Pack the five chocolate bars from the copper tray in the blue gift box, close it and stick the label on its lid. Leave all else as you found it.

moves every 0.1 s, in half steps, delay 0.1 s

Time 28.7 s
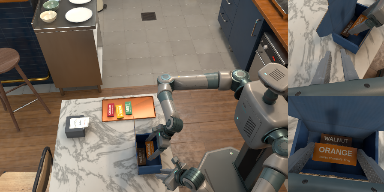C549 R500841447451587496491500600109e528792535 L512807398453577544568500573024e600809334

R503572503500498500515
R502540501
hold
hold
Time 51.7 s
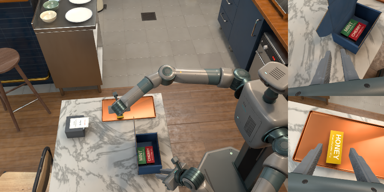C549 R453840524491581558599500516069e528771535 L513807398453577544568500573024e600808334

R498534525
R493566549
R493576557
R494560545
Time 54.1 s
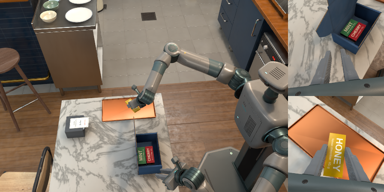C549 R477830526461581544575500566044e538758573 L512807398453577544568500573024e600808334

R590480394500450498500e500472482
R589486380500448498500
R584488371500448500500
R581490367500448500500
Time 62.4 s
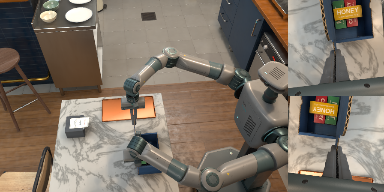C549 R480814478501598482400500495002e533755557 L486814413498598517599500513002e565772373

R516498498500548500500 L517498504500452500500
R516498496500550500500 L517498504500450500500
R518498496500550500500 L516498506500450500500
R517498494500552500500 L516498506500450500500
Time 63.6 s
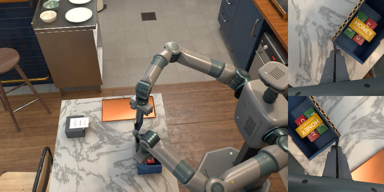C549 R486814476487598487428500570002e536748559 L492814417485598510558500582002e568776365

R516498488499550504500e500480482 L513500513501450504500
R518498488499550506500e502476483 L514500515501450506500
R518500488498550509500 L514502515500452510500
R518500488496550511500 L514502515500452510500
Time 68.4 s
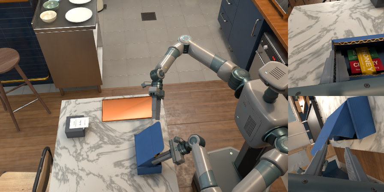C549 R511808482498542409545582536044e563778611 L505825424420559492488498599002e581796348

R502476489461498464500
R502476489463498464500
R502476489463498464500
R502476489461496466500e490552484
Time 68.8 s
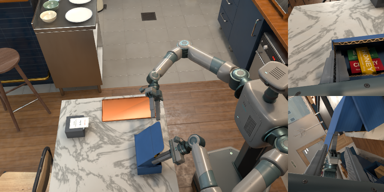C549 R511805480506521402560577520044e562788611 L505825424420559492488498599002e581796348

R500478490463496468500e492554483
R498482492472498478500
hold
hold
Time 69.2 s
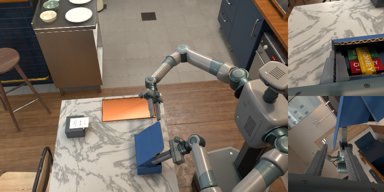C549 R510802479509502400572569508044e562794609 L505825424420559492488498599002e581796348

hold
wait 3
R504498499
R505498497
hold
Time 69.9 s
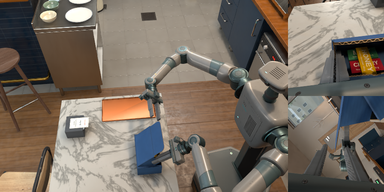C549 R510802479509500400573568507044e562795609 L505825424420559492488498599002e581796348

hold
hold
R507498459500500502500
R511500425499500504500
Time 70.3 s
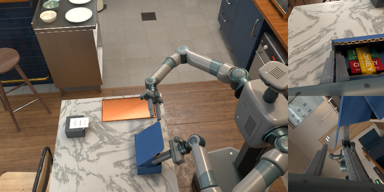C549 R510802478509500400572569507044e561795608 L505825424420559492488498599002e581796348

R514500412
R509500428
R508498457500500502500
hold
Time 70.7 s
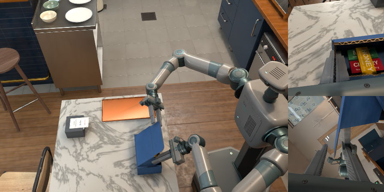C549 R512802466509500400571570506044e556797602 L505825424420559492488498599002e581796348

hold
R501498498500500500460
R501498498500500500460
R501498498500500500470
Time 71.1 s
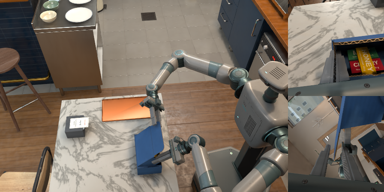C549 R512802465509500400571570507002e555797601 L505825424420559492488498599002e581796348

hold
L502500500500500502522
hold
hold
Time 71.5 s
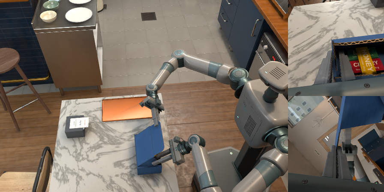C549 R512802465510500400571570507002e555797601 L505826424419559492488498599024e581797348

hold
L508494498502502500500
L530476495504504499500
L551458488505508497500
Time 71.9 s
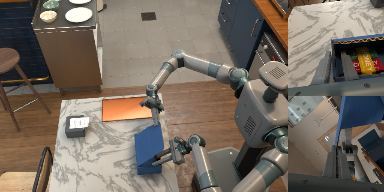C549 R512802465510500400571570507002e555797601 L506825424419559493489497599024e582796347

L547458472513518493500
R503500497500502502500 L528470454520528491500
R508504498499502515500 L508484438526534488500
R510508500497500530500 L498490433530538487500
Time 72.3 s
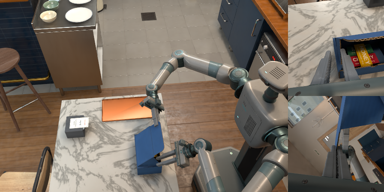C549 R512802465509500400570571507002e555797601 L511820418422563508501489599024e594793335

R512512499496500542500 L489488437532540488500e614486417
R512516499495500548500 L481488445532540488500e594486436
R512516499496500550500 L467486458533538490500e561484461
R512518499496500550500 L454484470533538490540e527494483
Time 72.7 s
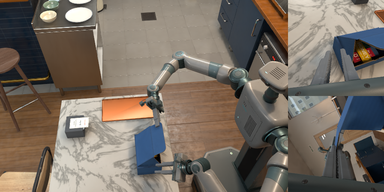C549 R514804465509500400551586505002e557801602 L509819409432565535521472594024e610791323

R510518500496500550500 L441484483531538491540
R508520500496500550500 L429484494530538489540
R506520501496500550500 L425486504530538489540
R506520501496500550500 L427486511530540489540
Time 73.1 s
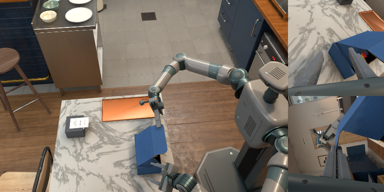C549 R515808465509500400526596503002e558806602 L498817407447562558536455582094e606792326

R504520499496500550500 L434490524533540490514
R504520499496500550500 L442494541533540490500
R502520500496500550500 L454504573531536491500
R500520500496500552500e504526491 L465514605527534492500
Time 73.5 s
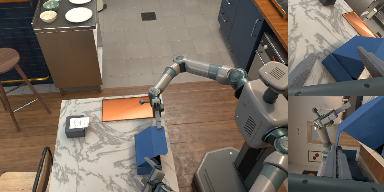C549 R516811465509500400499600500002e560811601 L487817412466553578549439563108e591798338

R500520498496500552500e502524489 L478524631525532492500
R498520499496500550500 L486528641522530491500
R498518499496500550500 L492532646520528491500
R496518499496500550500 L498530638520526491500
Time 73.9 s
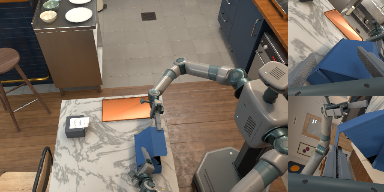C549 R515815465509500400472596497002e560815600 L484821434483543589555429545108e578804355

R493518498496500550500 L512530602515516492500
R493516498496500550500 L527530559510508491500
R493514498496502550500 L528520522
R495510497497502548514 L520510506501500496500
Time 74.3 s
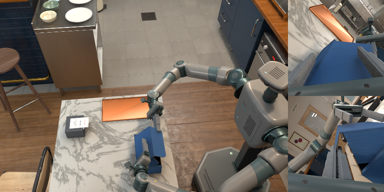C549 R514818465509500400447585495002e561820598 L486826447492537592554424536108e575809363

R497506497498500535500
R500502498499500521500
hold
R502500500500500502540
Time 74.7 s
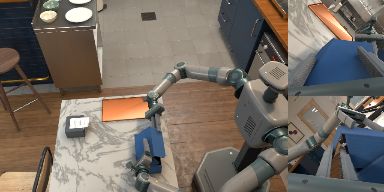C549 R513818465509500400435575494016e562822597 L487827447491538592554424536108e575810363

R510490500500500500540
R515482501500502500534
R525472500500500500500
R527468508
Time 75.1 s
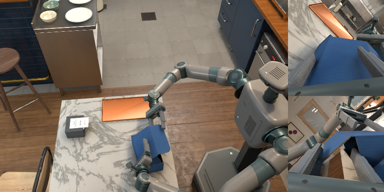C549 R515816465509500400435575494078e562821599 L487827447491538592554424536108e575809362

R519470545
R509474580501502504460
R500470578505510513460 L504498501500500500500
R497460548512518526460
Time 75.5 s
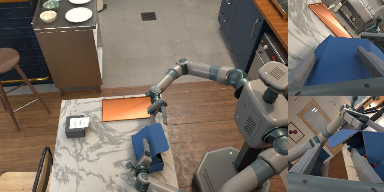C549 R516812474507501400433574496049e567816606 L487827447492537592554424536108e575810363

R499450515516524533460 L504498499
R499446494517526537462
R500450473517526537500
R500456457517524535500
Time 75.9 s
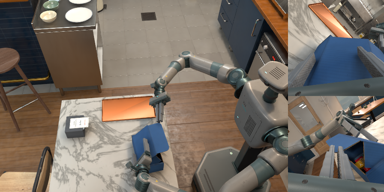C549 R516805475492511401421560513000e569805612 L487827447492537592554423536108e575810363

R502468450513520528500e464430488
R505478452507514521500e465446482
R506490457503508514500
R507494461502506510500
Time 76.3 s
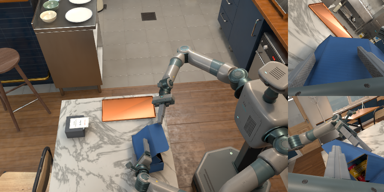C549 R516801468481515403415548523000e564795611 L487827447492537592553423536108e575810363

R505498462504506507500e467462475
R507498461504504507500e467464473
R509500459504504507500e468488469
R509500459504504507500e471518466
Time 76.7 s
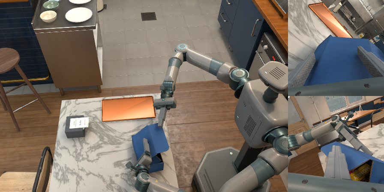C549 R516801462478515404414544526000e559789607 L487827447492537592553423536108e575810363

R509502442505506511500e465564449
R508500422508510515500e457604422
R505500410506514517500e452616404
R500496432e465586422
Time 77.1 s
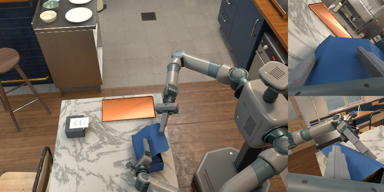C549 R517802451474518405412537531000e553801597 L487827447492537592553423536108e575809363

hold
hold
R501498498500502502500
hold
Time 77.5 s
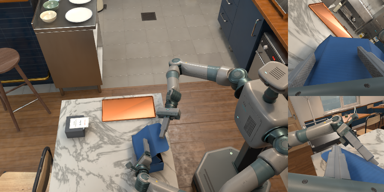C549 R517802446470517406413534534000e550807592 L487827447492537592553423536108e575810362

hold
hold
R507508513500488500500 L502498500500492502500
R508518527500476500500 L500498500500484502500
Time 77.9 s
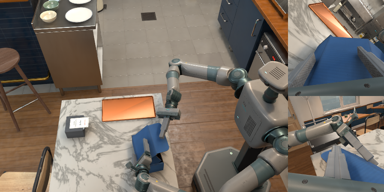C549 R517802446471518406412534533000e550807592 L487827447491537592553423536108e575810362

R511524528500472500500 L500498498499478502500
R502524524500480500500 L500498498499478502500
R493530514 L501498498500484502500
R489538507500496500500 L501498498500490502500
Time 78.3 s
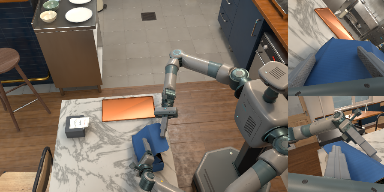C549 R518807450483517403408534522000e551790598 L487827447480538590549424542108e580812356

R488546501
R485548495
R476550493
R471548492
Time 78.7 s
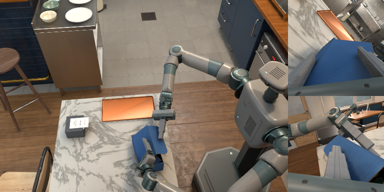C549 R515814450484517403408534521000e548782595 L487827447478537590549424543108e581812356

R470540493 L504500499499502504500
R473532492 L506502501498504509500
R485530495 L511502502496508517500
R500530500 L515504501492512527500
